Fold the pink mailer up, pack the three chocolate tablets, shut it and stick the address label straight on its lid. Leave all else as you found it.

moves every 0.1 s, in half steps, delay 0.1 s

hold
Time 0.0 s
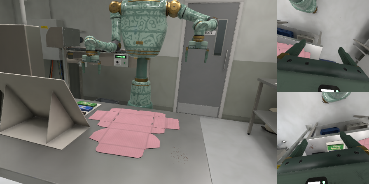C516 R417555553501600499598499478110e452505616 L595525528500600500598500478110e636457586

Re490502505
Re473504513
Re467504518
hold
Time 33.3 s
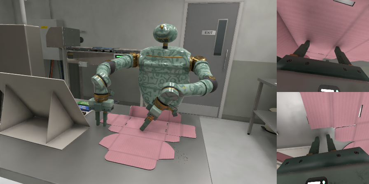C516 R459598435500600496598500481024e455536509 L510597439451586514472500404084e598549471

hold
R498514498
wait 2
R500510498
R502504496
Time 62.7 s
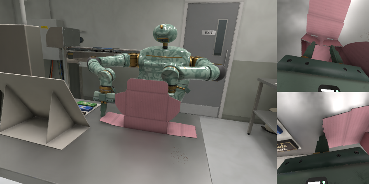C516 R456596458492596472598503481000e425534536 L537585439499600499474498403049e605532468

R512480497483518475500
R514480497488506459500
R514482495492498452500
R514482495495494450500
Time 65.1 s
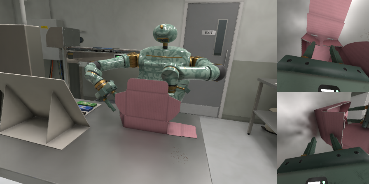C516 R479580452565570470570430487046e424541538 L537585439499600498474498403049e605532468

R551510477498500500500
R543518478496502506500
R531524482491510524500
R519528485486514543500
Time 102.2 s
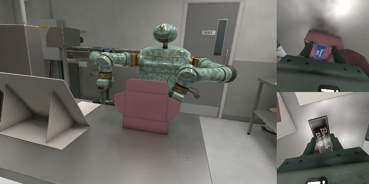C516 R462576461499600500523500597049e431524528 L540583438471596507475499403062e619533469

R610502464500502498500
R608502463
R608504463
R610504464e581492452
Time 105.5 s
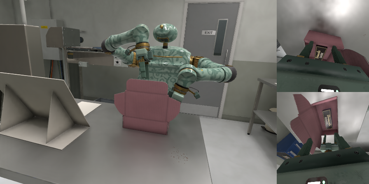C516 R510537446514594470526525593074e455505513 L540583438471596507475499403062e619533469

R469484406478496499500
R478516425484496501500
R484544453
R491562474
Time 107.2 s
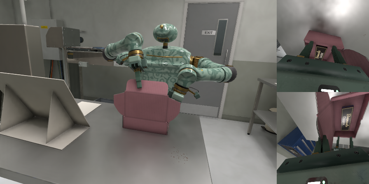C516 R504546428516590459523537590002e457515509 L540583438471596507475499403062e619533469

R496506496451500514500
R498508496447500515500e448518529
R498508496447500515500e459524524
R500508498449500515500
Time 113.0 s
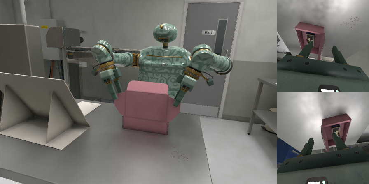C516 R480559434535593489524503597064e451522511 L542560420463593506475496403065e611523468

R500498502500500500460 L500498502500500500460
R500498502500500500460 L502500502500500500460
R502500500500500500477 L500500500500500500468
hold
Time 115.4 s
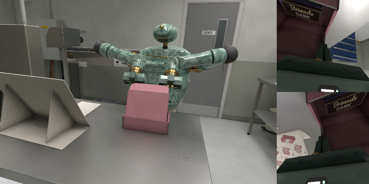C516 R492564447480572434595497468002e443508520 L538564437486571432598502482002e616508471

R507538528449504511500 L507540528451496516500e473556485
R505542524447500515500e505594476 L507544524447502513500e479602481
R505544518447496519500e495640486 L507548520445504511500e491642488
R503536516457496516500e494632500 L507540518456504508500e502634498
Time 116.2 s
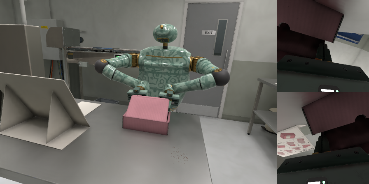C516 R494576455473521406595491470002e443536516 L539577445480519404598509481002e611538468

L500504502502500498540
L500504502502500498540e504510502
L502500500500502500540e508510502
R500500500498502502500 L502498500500502500528
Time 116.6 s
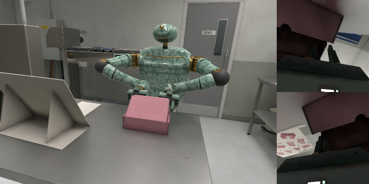C516 R494576455473522406595491470002e443536516 L539577445480520404598508481042e611538468

L500498500500500500500
hold
L503498512e506514502
L510492535498502496500e520542509
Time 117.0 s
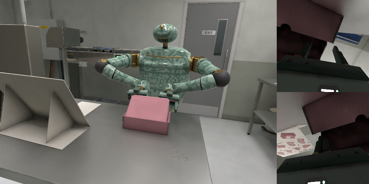C516 R494576455472522406595492470002e443536516 L539577445479520404598509481070e612539468

R500498500 L528490539498504494500e541556514
L555492521e569538518
L568492497502504494500e589502517
L565484481509508484500e587452512
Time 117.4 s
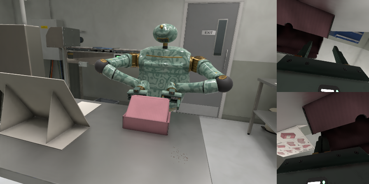C516 R494576455472522406595492470002e444536516 L545576451478521405598506479070e620547471

L547472472520512469500
L524460469533518452500
L503452472541526440500
L491452480543532438500
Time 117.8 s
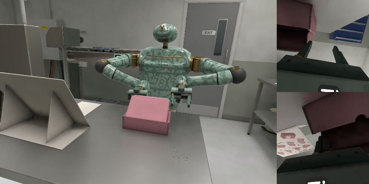C516 R495576455472522406595492470002e444536516 L555571445476538411595488470070e635531473

L476456491541538442500
L458462504539546446500
L445468513539550448500
L443472517539552450500
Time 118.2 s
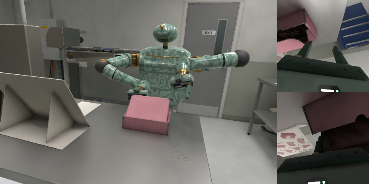C516 R495576455472522406595492470002e444536516 L551562443479571433571464440070e634511475

L441476519539554452500
L437484521540558458500
L433496523540560464500
L427508522542564470500
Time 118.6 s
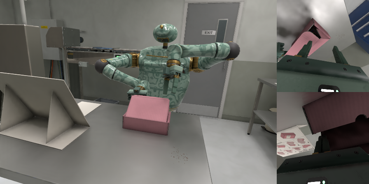C516 R495576455472522406595492470002e444536516 L538557446488592464528468410070e617503473

L429514522539560476500
L441522519533552482500
L459528514523536489500
L482536507510516495500
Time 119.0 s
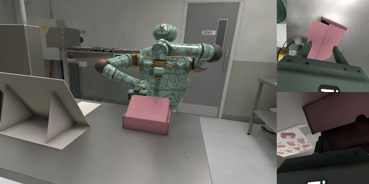C516 R494576455472522406595492470002e444536516 L524559451498600495482494402070e595508472

L496532502
L502518500
hold
hold
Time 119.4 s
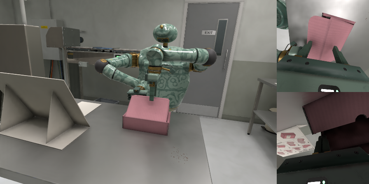C516 R494576455472522406595492470002e444536516 L521565451500600500475500403070e591513472

L500498500
R500498500498500500540
R500498500498500500540e496512504
R500498500498500500540e496516506
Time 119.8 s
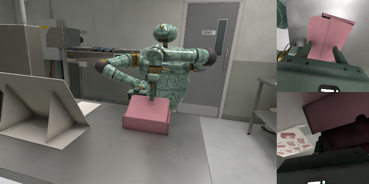C516 R494576455472522406595492470016e444536516 L521565451500600499475499403070e591513471

R500500502500500500540
R500498502500500500540
R500500502500500500515
hold
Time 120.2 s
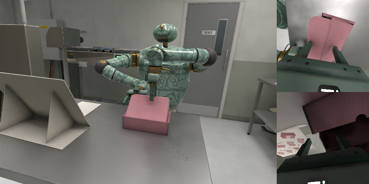C516 R494576455472522406595492470086e443538517 L521565451500600499475499403070e591512471

hold
R503496512500500502500
R510492535500498504500e489540515
R497490550500496504500e472554535
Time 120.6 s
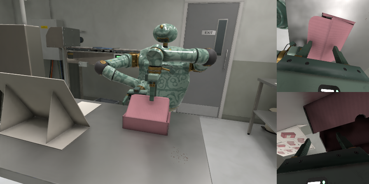C516 R495576456472521406595493470086e443538517 L521565451500600500475500403070e591513471

R462492546500498504500e449534553
R434492531504498504500
R427494516512492505500
R438496501525482511500
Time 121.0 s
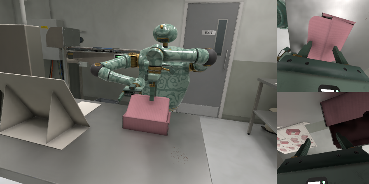C516 R486574465474523406596496473086e433544526 L521565451500600499475499403070e591513471

R461496482545470520500
R479494471559460525500e476374543
R491494472565454525500
R499496476561448525500
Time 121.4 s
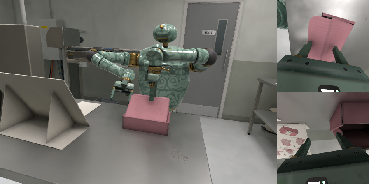C516 R478574460489551415599516498086e424522537 L521565451500600500476500403070e591513471

R507496480553442523500
R509496482545438520500
R511496483541440520500e525464481
R511496483539442520500e520508465
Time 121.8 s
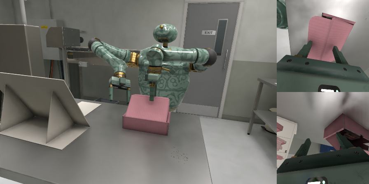C516 R479573456509579439586525545086e427504539 L521565451500600499476499403070e591513471

R513504485543438520500e527522449
R517512487545432518500
R535522484543428512500
R547534482540432508500
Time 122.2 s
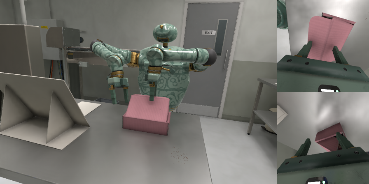C516 R482574452518595473552514584086e434506530 L521565451500600499475499403070e591512472

R537538488526452503500
R518536495512476501500
R504532500
R500528500
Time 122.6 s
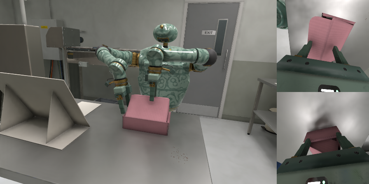C516 R488582450520598496524499597086e445514516 L521565451500600499476500403070e591512472

R500522500
hold
hold
hold
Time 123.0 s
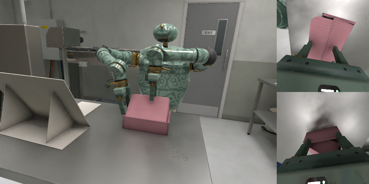C516 R488583450521598495524500597086e445516516 L521565452500600499475499403070e591512472

hold
L498514494
L499530490
L497536486
L497536486
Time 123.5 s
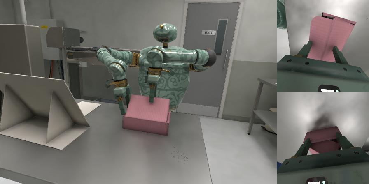C516 R488583450521598494524500597086e445516516 L521568451500600499476499403070e591514471

L497532480
L495530474
L494520470
L494512470
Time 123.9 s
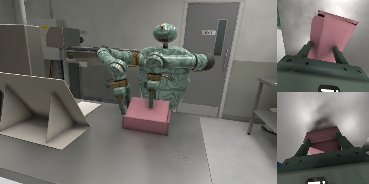C516 R488583450521598494525500597086e445516516 L520574448500600500475500403070e589519471

L495516480
L498518492
R498520502502500504500 L500520502
L502524504
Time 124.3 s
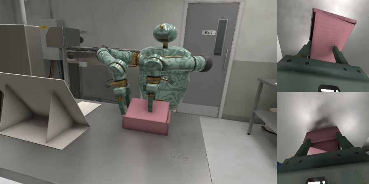C516 R488583450521598494525500597086e445516516 L519577445500600500475500403071e587521471

L502522504
hold
hold
hold
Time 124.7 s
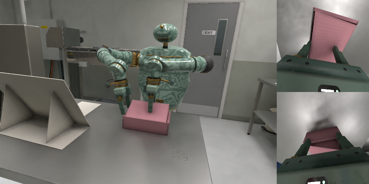C516 R488583450521598494525500597086e445516516 L520578446500600497475497403071e588522471

L502514508504500500519
L505518516
L505520518
L503520514504500498500
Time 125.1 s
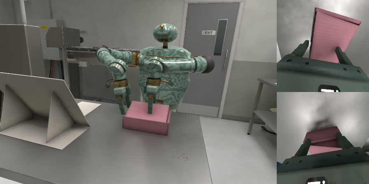C516 R488583450521598495525500597085e445516516 L520580447499600497475497403090e590522470

L503524510
L502524508
L500518504
L500510502
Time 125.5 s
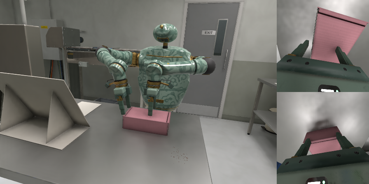C516 R488583450521598495525500597085e445516516 L521583449500600498475498403090e590524470

hold
hold
R500516502 L500504502
R500506502e498512502 L500494504e498498504
R500490502e498512504 L502478504e498488508
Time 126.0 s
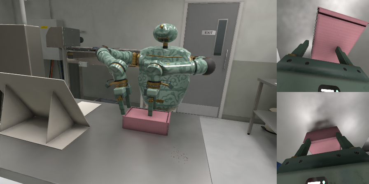C516 R488583450521598495525500597085e445516516 L520584449499600497475497403090e591524470

R500468502e500502508 L502458502e497474512
R500448504e502488508 L502446504500500500500e495464514
R498448502e504482508 L500448504e495462514
R498458500e506480506 L500458502e495468512
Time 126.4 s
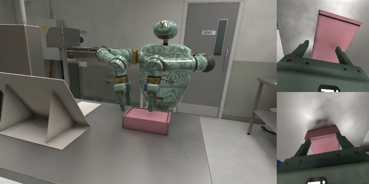C516 R488576450520598495524500597086e445516517 L521576449500600499475499403090e590519472

R500466500e506480506 L500466500e495472512
R502466500e508478506 L500468500e495472512
R502464502e508478506 L500462500e495468512
R500464502e508478504 L500462502e497470512
